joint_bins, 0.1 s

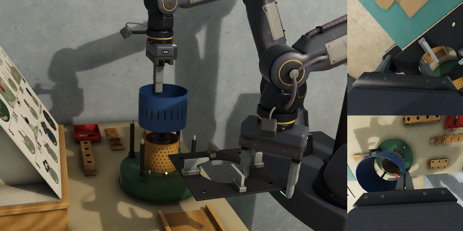R joints -24 23 -9 85 -16 79 19, 470 -156 252, 0 0 -100, 0 -100 0, 2. L joints -24 4 -23 115 -20 64 57, 357 253 181, -1 0 -100, 72 -69 0, 75. Torso joints 474. Base. Camera 720 825 546, -27 -90 -35, -96 27 5

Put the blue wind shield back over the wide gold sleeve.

128 128 128 129 128 126 128 0 128 128 128 128 128 128 128 151 128 128 128 128
